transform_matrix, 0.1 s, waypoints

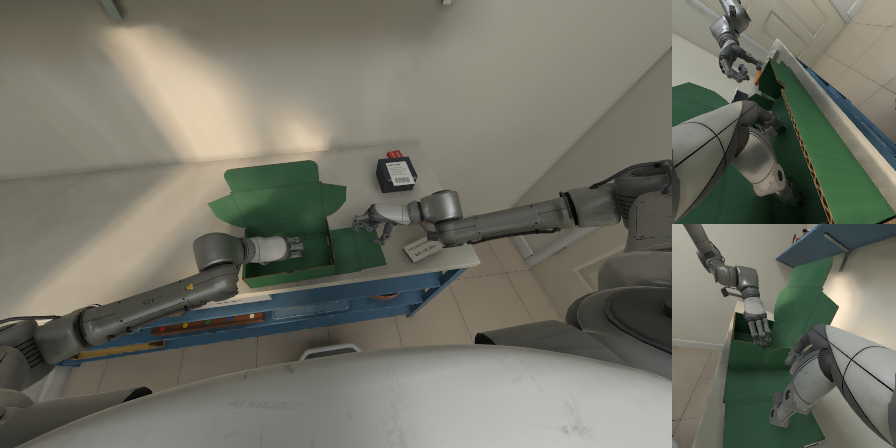R 467 -145 871, -12 50 -86, 46 79 40, 28, tips 15 20 122, 17 82 123, 7 47 80, -11 44 72. L 464 111 817, 35 -1 -94, -10 99 -5, 91, tips 10 4 134, 23 -103 135, 7 -104 135, -11 -105 131. Base. Head -8 56. Camera 121 -11 1478, 55 -8 -83, -14 -99 0
right matrix: -0.879 0.463 -0.119 0.467 0.349 0.792 0.501 -0.145 0.326 0.399 -0.857 0.871; gripper: 0.028; thumb: 0.015 0.020 0.122; index: 0.017 0.082 0.123; middle: 0.007 0.047 0.080; ring: -0.011 0.044 0.072
left matrix: -0.930 -0.102 0.352 0.464 -0.114 0.993 -0.013 0.111 -0.349 -0.053 -0.936 0.817; gripper: 0.091; thumb: 0.010 0.004 0.134; index: 0.023 -0.103 0.135; middle: 0.007 -0.104 0.135; ring: -0.011 -0.105 0.131
base: 0.000 0.000 0.000
head: -0.140 0.979

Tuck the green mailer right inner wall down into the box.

right matrix: -0.936 0.344 -0.073 0.470 0.284 0.863 0.417 -0.162 0.207 0.370 -0.906 0.858; thumb: 0.014 0.020 0.123; ring: -0.012 0.044 0.071
left matrix: -0.933 -0.110 0.344 0.465 -0.120 0.993 -0.007 0.113 -0.341 -0.048 -0.939 0.806; gripper: 0.076; thumb: 0.010 -0.002 0.135; index: 0.025 -0.102 0.136; middle: 0.007 -0.103 0.136; ring: -0.011 -0.106 0.131
head: -0.140 0.976
